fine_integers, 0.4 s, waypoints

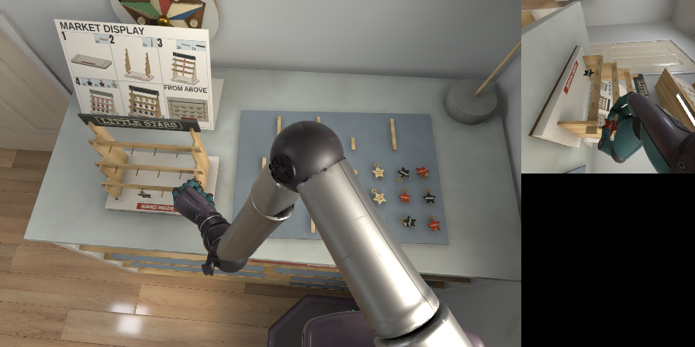R 426 451 117, 80 4 -60, 17 94 28, 7, tips 18 31 106, 18 62 109, 6 44 68, -10 41 60, -22 40 54. Base. Camera 122 230 988, 38 7 -92, 9 -100 -4
42644,45143,11682,3482,22013,2234,721,1836,3069,10650,1800,6188,10855,641,4391,6780,-992,4147,5997,-2180,4003,5438,0,0,0

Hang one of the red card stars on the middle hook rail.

40466,58399,12181,314,19633,628,0,1837,3368,10454,1900,5688,10655,641,4391,6580,-992,4147,5897,-2080,4103,5338,5,12,0
